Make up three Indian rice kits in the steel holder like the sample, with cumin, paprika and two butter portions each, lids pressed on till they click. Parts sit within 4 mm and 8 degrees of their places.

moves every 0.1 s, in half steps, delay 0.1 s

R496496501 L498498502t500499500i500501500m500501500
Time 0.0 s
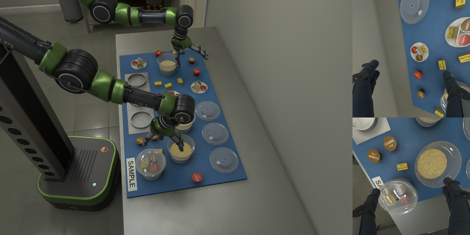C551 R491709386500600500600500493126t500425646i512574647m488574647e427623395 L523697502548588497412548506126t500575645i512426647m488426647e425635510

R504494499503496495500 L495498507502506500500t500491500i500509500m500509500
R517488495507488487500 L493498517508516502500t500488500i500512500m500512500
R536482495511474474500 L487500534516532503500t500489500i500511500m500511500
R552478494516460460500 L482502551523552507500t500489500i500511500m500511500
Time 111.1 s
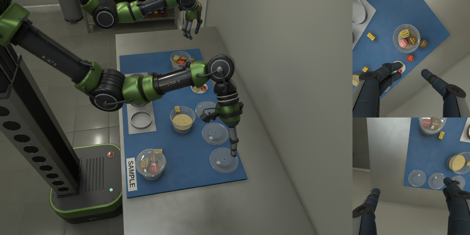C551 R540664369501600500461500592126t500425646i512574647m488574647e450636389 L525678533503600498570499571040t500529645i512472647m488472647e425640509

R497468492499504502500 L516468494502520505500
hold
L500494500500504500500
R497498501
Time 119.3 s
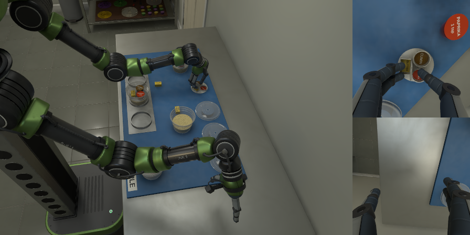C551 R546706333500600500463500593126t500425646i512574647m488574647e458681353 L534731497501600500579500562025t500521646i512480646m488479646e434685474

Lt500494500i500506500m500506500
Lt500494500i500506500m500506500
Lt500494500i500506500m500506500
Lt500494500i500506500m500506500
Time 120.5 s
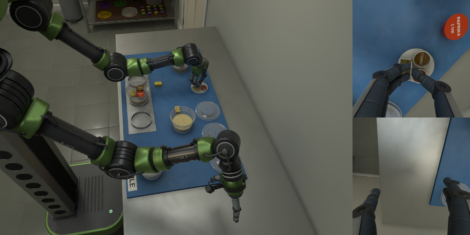C551 R546706333500600500463500593126t500425646i512574647m488574647e458681353 L534731497501600500579500562000t500507645i512492646m488492646e434685474

Lm500508497
L497496501
hold
L497490501500498500500
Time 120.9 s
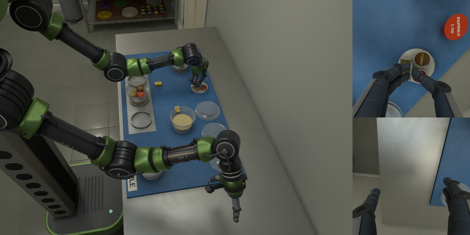C551 R546706333500600500463500593126t500425646i512574647m488574647e458681353 L534731497501600500579500562000t500507645i512492646m488492646e434685474

L498480499
L498468499500490500500
L499460497500478500500
L501462498499464502500
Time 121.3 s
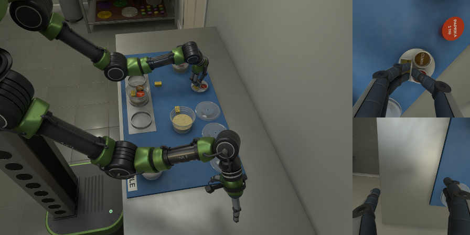C551 R546706333500600500463500593126t500425646i512574647m488574647e458681353 L534728497500600500577500564000t500507645i512492646m488492646e434685474

L502470496499448502500
L504484497499440502500
L504500497499438502500
L504514497499446502500
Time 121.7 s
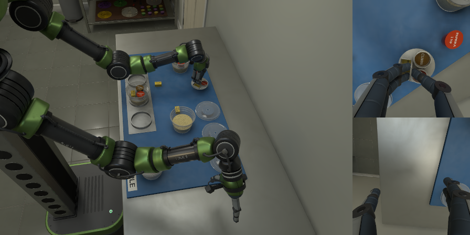C551 R546706333500600500463500593126t500425646i512574647m488574647e458681353 L534724497500600499556501583000t500507645i512492646m488492646e438682473

L501530498499458502500
L498536499499470502500
L497532501
L497520501
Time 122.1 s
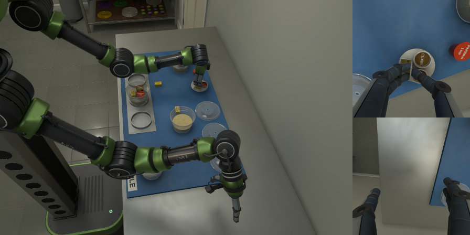C551 R546706333500600500463500593126t500425646i512574647m488574647e458681353 L535729496499600499536502593000t500507645i512492646m488492646e442678472

L497512501
L497506501
L497504501
hold
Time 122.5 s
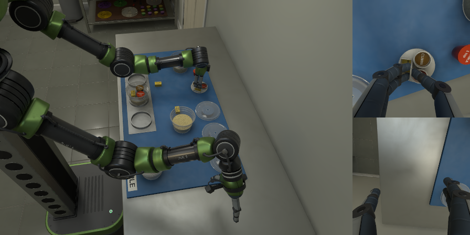C551 R546706333500600500463500593126t500425646i512574647m488574647e458681353 L535731496499600499534502594000t500507645i512492646m488492646e443677472

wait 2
Lt500493497i500507497m500506497
Lt500498499i500502499m500502499
Lt500501500i500499500m500499500
Lt500502500i500498500m500498500
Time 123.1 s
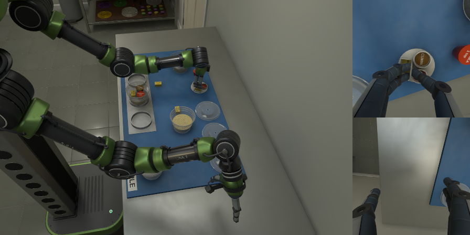C551 R546706333500600500463500593126t500425646i512574647m488574647e458681353 L535731496499600498534502594000t500507645i512492647m488491646e443677472

Lt500503500i500497500m500497500
Lt500504500i500496500m500496500
Lt500507500i500494500m500494500
Lm500496500
